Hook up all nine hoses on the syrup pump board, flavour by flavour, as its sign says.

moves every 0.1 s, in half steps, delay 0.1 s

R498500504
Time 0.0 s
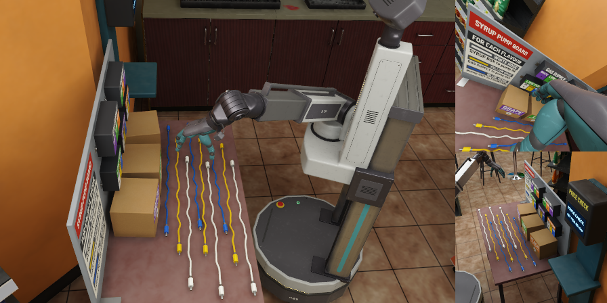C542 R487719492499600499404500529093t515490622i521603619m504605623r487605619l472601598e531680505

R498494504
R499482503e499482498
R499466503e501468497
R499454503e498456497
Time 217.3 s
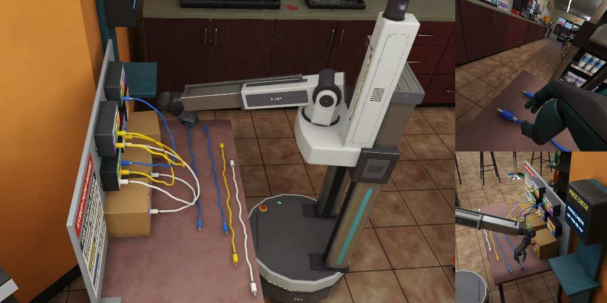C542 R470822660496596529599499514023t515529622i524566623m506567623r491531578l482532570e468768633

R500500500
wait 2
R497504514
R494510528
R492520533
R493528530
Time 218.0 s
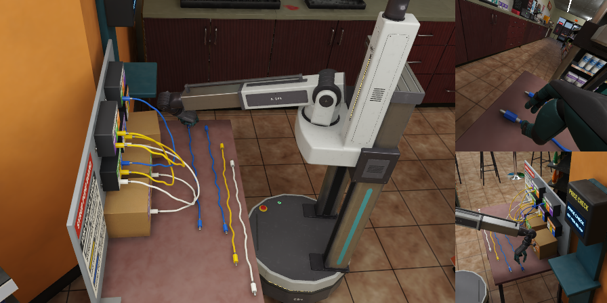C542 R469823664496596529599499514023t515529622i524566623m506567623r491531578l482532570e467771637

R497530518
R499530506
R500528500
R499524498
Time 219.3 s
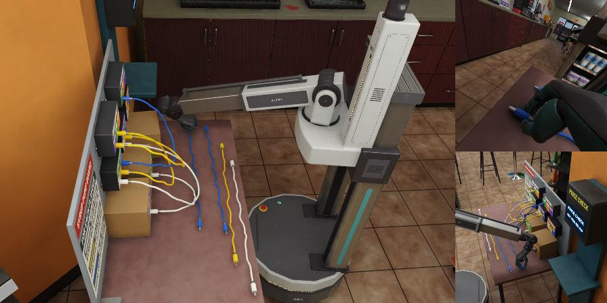C542 R468832667497596529599499514016t515531622i524560622m506563623r491531578l482532570e466778639

Rm500495500
Rm500495500
Rm500495500
Rt500500501m500494500
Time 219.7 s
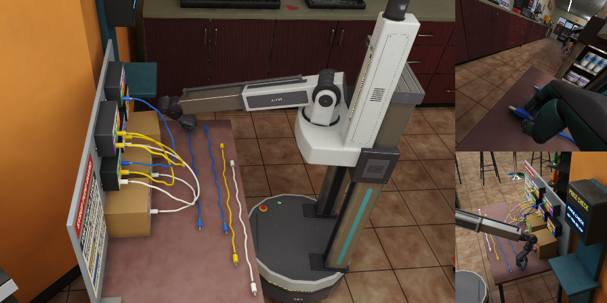C542 R468832667497596529599499514015t515530621i524563623m506558623r491531578l482532570e466778639

Rt501506499i499495499m500497498r500500499
Rt502514496i499492498m499495497r500499496l501499497
Rt502520492i498489497m499493495
R500502500t502518493i499493498r500499496l502499496
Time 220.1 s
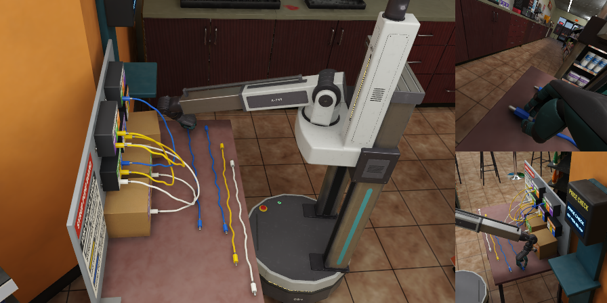C542 R468832667497596529599499514012t515531622i523560622m506557623r492531578l482532570e466778639

Ri499492498m499491496r500499496l502499496
Rr500499496
Rr500499496l501499496
Rt502518494i498491498m500490496r500499496l501499496
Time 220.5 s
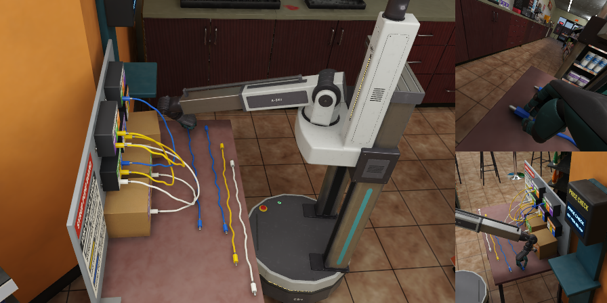C542 R468832667496596529599499514010t515533621i524559622m505556623r492529572l484531563e466778639

R500500500
R501486502502500499500i498491497r500499496l500500497
R506466501503500501500t502517494i499492498r500499496
R516436499501494506500t501514496i499493499m499492497r500499496
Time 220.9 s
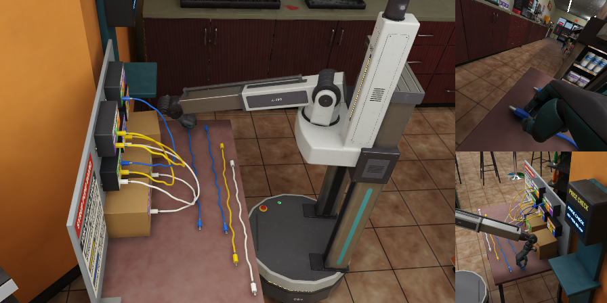C542 R469829667496595530599499514010t515533622i523559622m506556623r492528568l483530559e467775638

R525410499499486510500r500500496l500501498
R529402498497476511500
R529404498494470513500t502517494i499493498m500490496
R526410500494466513500t502519493i499492497r500501497
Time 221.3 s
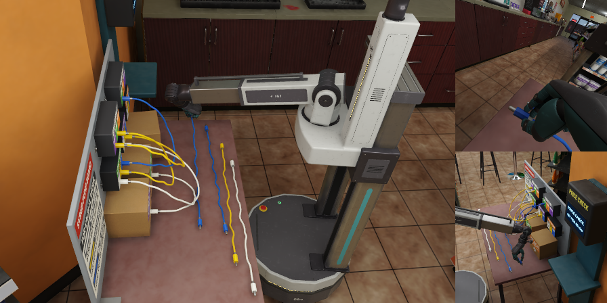C542 R475808666483595526595509530010t515532622i523558622m506556624r492528565l483531557e481754635

R522414501495464510500t502521492i499491497m500489495
R517418501496464509500
R514420503498464508500
R508420505501464506500
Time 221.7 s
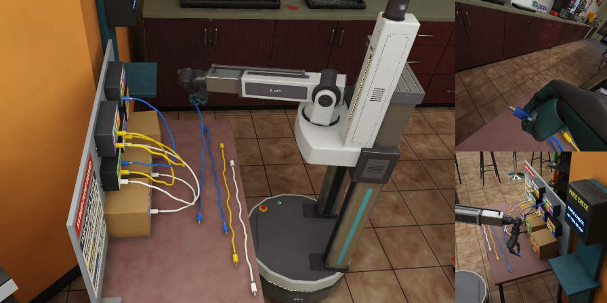C542 R478789666470594516582517554009t515532622i524558622m508556624r492529564l483531556e496737633

R504416507503462505500
R499412510504462502500
R493410511507462500500
R486408511509462499500
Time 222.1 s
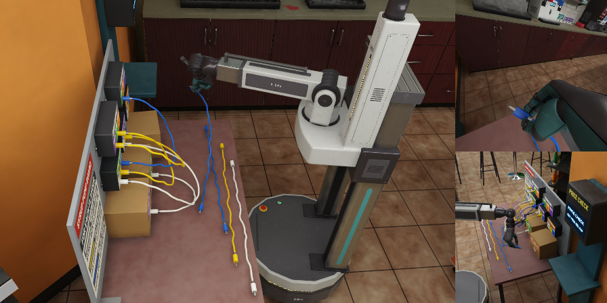C542 R478770668464593510562516576009t515532622i524558622m508556624r492529564l483531556e505721632

R480408510508464497500
R472408508508464495500
R466408507510464494500
R458412500507464493500
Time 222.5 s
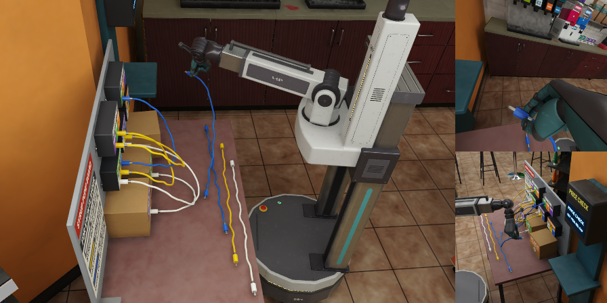C542 R474752669465594506542510590009t515532622i524558622m508556624r492529564l483531556e507709632

R451416493505464492500
R444428478501464494500
R437442466497462495500
R430460452493464497500
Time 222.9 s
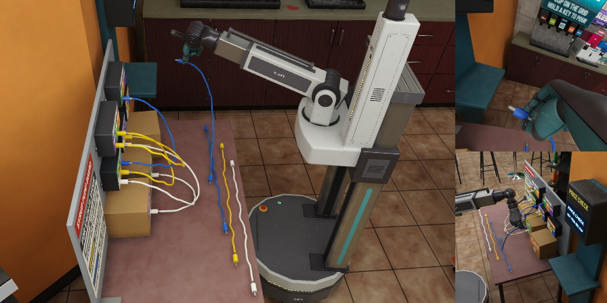C542 R462733665470595498513506599009t515532622i524558622m508556624r492529564l483531556e500692631

R425478436488466500500
R422496428486470500500
R421510426487476498500
R421522426489484497500
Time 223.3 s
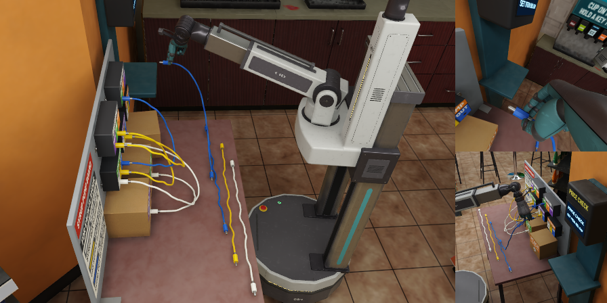C542 R446731649474595483490514598009t515532622i524558622m508556624r492529564l483531556e488688625

R421530429492490498500
R420536436498494497500
R425538443504498495500
R441530459505502497500
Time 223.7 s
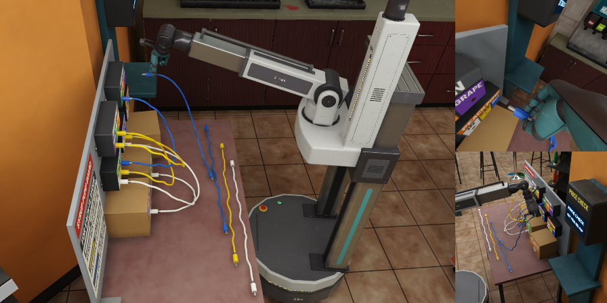C542 R429738634478596481486516598009t515532622i524558622m508556624r492529564l483531556e472693614

R462520477505504497500
R482510490t502518493i498492498m498490495
Rt501515495i498494499m498491496
hold
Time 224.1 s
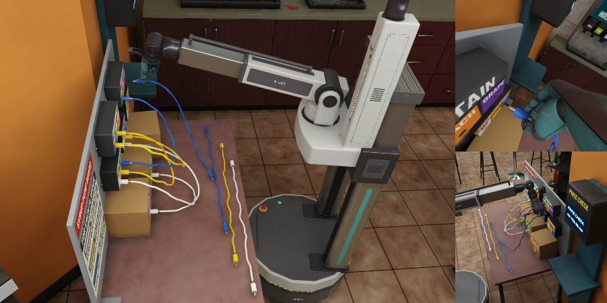C542 R424741631479596484488514598010t515532622i524558622m507556624r492529564l483531556e466695610

Ri499493498
hold
hold
R499500503
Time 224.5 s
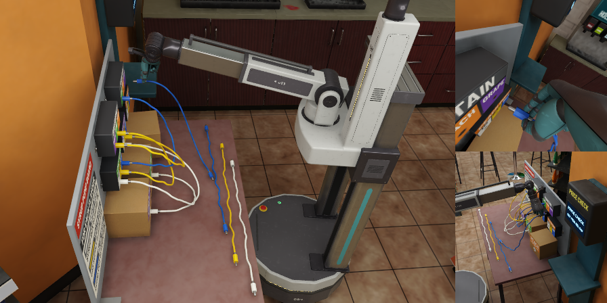C542 R424741631479596483488514598010t515532622i524557622m507556624r492529564l483531556e466695610

hold
hold
hold
R488498500500502500500
R476498499500504500500
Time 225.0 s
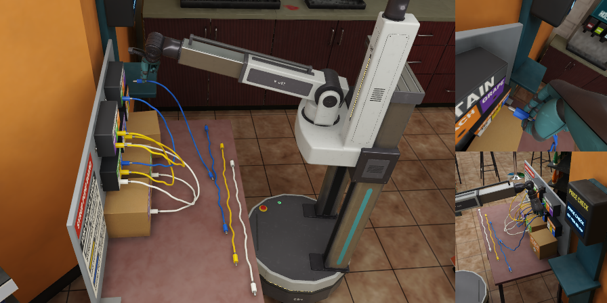C542 R424741631478596483488514598010t515532622i524557622m507556624r492529564l483531556e466695610

R468498498499506498500
R466496498499506498500
R468496498
R476498499
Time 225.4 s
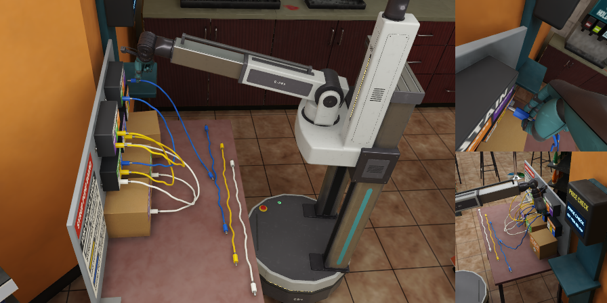C542 R417740630479596484492515599010t515532622i524557622m507556624r492529564l483531556e459694610

R483500499
R487500501
R491500501
Rt503518494i498492498m499489495
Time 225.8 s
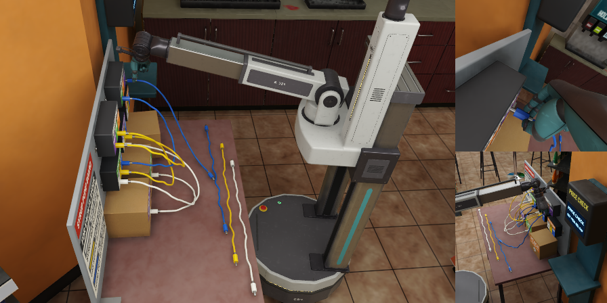C542 R414740630479596484492515599010t514532622i524557622m507556624r492529564l483531556e455694609

Rt503520493m499488495
Rt504522492i498491497m499487494
hold
Ri498491497
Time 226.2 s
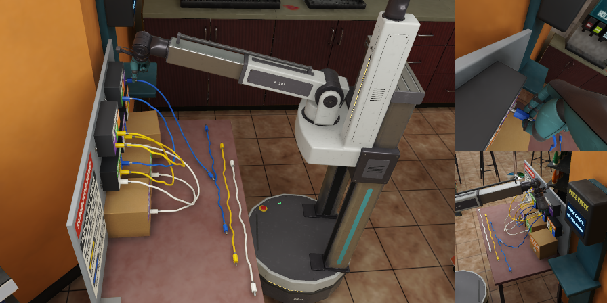C542 R413740630479596484492515599009t514532623i524557622m508556624r492529564l483531556e454694609

Rt504526489i498489496m498485492
R496500500500502504500t506536482i497483494m497480489l501500501
R493500500500502507500t506537480i496483493m495479488
R489500497500500507500t506538480i495483493
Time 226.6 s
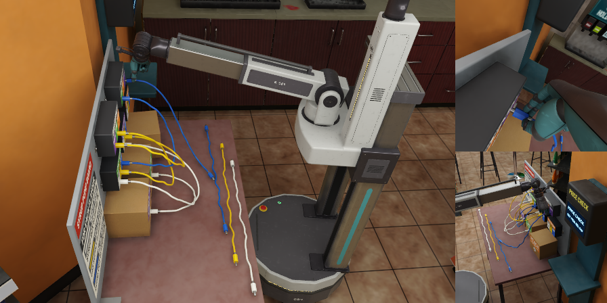C542 R413740630476596484493514599007t514533623i524555621m508556624r492529564l483531557e455694609

R486500497499500506500t507539479i495482492m496477487
R483502496t507537481i501483493m497478489
R478502495t506532485i501486495m498482491
R476504491t506527489i499491497m498484493r499501500l500500502
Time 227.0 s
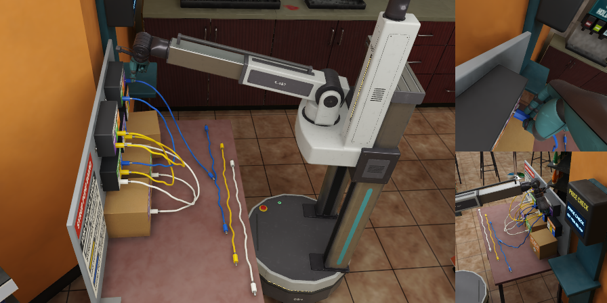C542 R411740630474595484493514599006t512533623i521553620m506555624r492529564l483531557e454695609

R474506493t505521492i501494498m499487494r499501501l500500504
R480506494t504515495i501497499m500490496r499501503l500500505
Rt504513496i501498499m500491496r500500504l501500506
Rr500500504l501500506
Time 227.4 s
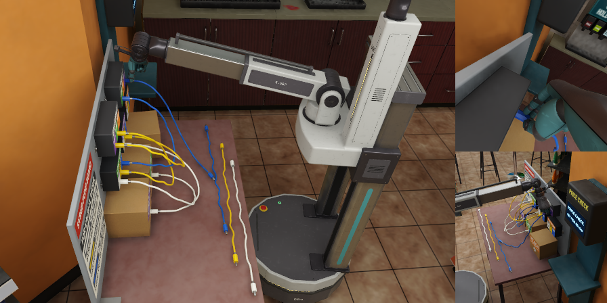C542 R410740630474595484493514599006t511532623i523552620m506555625r492530568l483531560e452695609

Rr500500503
Rt504514496r500500502l500501504
R485506495
R492504498
R497504499
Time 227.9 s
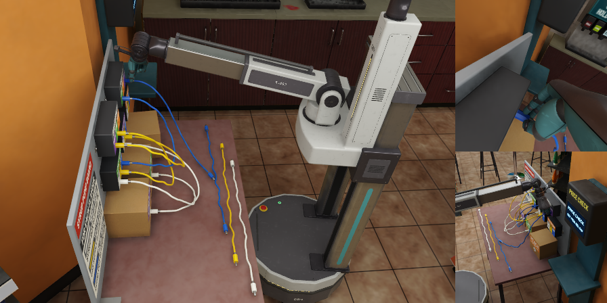C542 R410740630474595484493514599006t512532623i524552620m506555625r492530573l483531565e452695609

R502502503
R505500504
hold
hold
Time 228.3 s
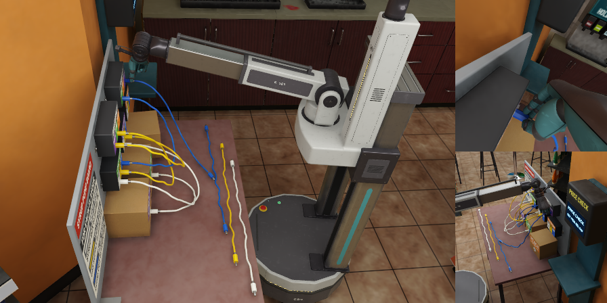C542 R411740630474595484492515599007t513532623i524552620m507555625r492530573l483532565e454694609

Rr500500498l501500500
hold
Rt502513496i499500500m498492497r500500499
Rt501506497i500505501m499500498r499501502l500501502
Rt501499499i501512503m500511500r499501503l500501505
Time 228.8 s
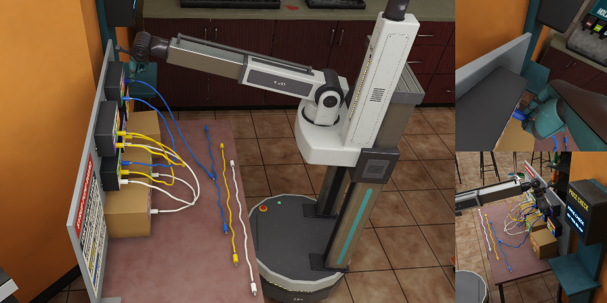C542 R411740630473595484492515599006t514532623i524552620m507555625r492530573l483531565e455694609

Rt501496499m500511498l499501506
Rt501496499i500511501m500511498r500501503
Ri499505500m499505498
Rm500502500r500500501
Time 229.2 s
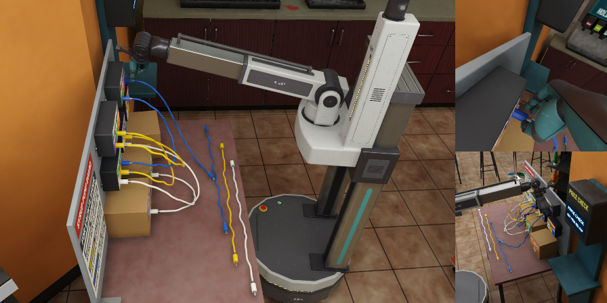C542 R412740630474595484492515599021t515529622i524564623m507565623r491531577l482532569e455694609

hold
hold
Rm500499500
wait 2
R505488511501502502500
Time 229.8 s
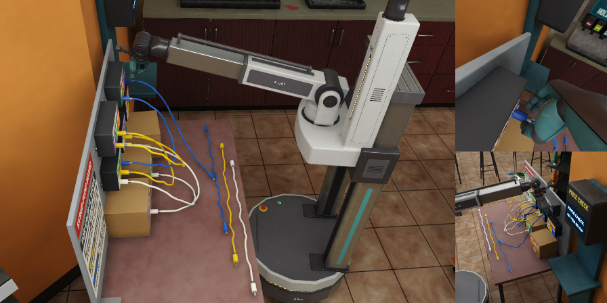C542 R411740630474595484492515599024t515528622i523566623m507567623r491531578l481532570e455694609

R511474521500502504500
R530464533499492503500
R551460541499482498500
R563466541498474497500
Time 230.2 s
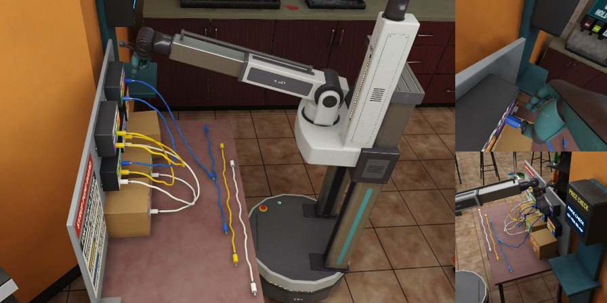C542 R415735634472595484490514599024t515528622i523566623m507567623r491531578l481532570e459690613

R565482533499466494500
R565492525499464491500
R566500523499464491500
R567506520500462493500
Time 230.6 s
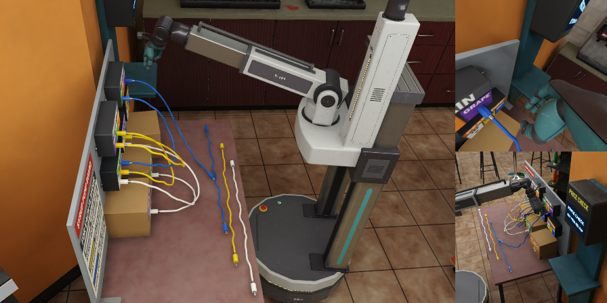C542 R431730642482596477465516592024t515528622i523566623m507567623r491531578l481532570e479686626

R567510520500464493500
R564516516500464493500
R563522515500464493500
R563526515500464493500
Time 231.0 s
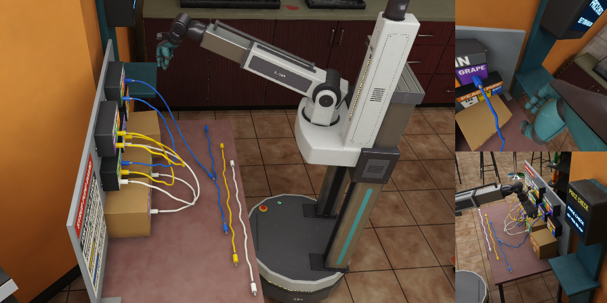C542 R447733646494596474441518579024t515528622i523566623m507567623r491531578l481532570e493688633

R562528513500464493500
R561532511501462494500
R560536512501462494500
R557540512501464494500
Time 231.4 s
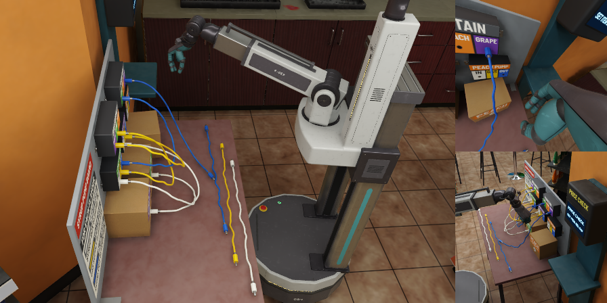C542 R461740648506597475422520560024t515528622i523566623m507567623r491531578l481532570e506694640

R554544511500464496500
R552548512500462496500
R550550512500462496500
R549552510498464497500
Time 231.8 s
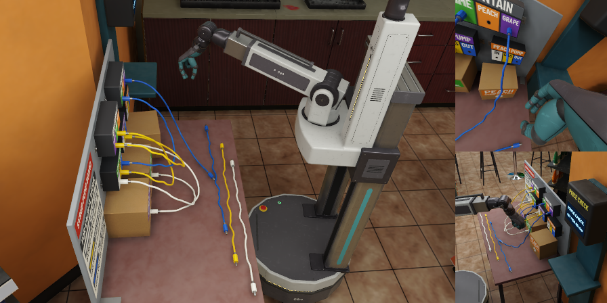C542 R474750651515596478409522536024t515528622i523566623m507567623r491531578l481532570e516702646

R546556509498464497500
R540560508496464498500
R539562509494462499500
R534564509493462500500
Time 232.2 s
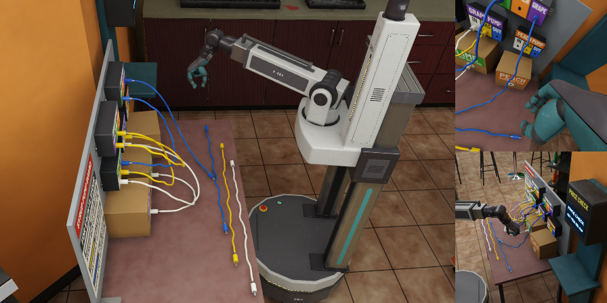C542 R484762653522596482403524509024t515528622i523566623m507567623r491531578l481532570e522713652

R531566509493464500500
R527568509492464503500
R524570509492464505500
R521572508491466508500
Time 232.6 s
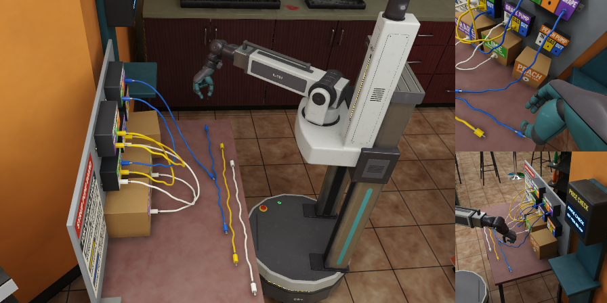C542 R491777655526595483405522480024t515528622i523566623m507567623r491531578l481532570e525726659

R516570507489466509500
R513568506487468510500
R509564506489472512500
R505548504492478510500
